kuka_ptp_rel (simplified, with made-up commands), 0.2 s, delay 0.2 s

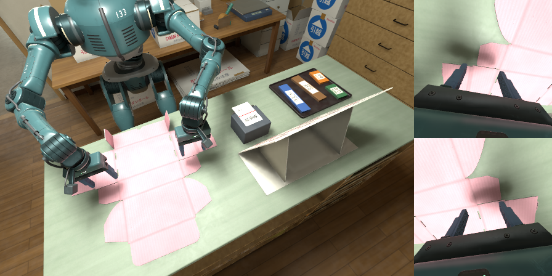R joints 73 20 -65 57 71 -95 -148, 596 -160 66, -2 9 -100, 1 -100 -9, 70. L joints 77 24 -76 60 81 -89 36, 590 163 66, -1 -10 -100, 2 -100 10, 70. Torso joints 353. Base. Camera 1021 106 695, -58 16 -80, 33 94 -6

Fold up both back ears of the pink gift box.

R: PTP_REL {A1 0.01, A2 -0.07, A3 -0.01, A4 -0.15, A5 -0.02, A6 0.02, A7 -0.07}
L: PTP_REL {A1 -0.01, A2 -0.06, A3 0.01, A4 -0.14, A5 -0.01, A6 0.01, A7 -0.08}
